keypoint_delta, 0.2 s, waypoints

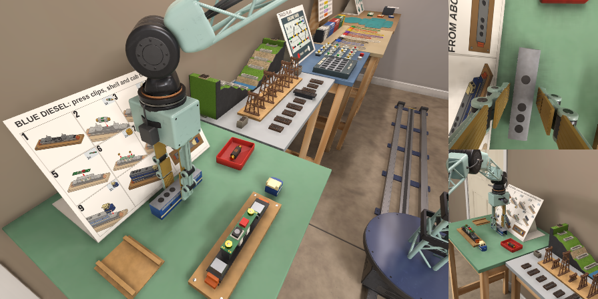R -115 461 433, 0 100 0, 84 0 -55, 51. Camera 505, 1 62 78, 100 -1 0

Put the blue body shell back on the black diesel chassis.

R501506500498500500498500500
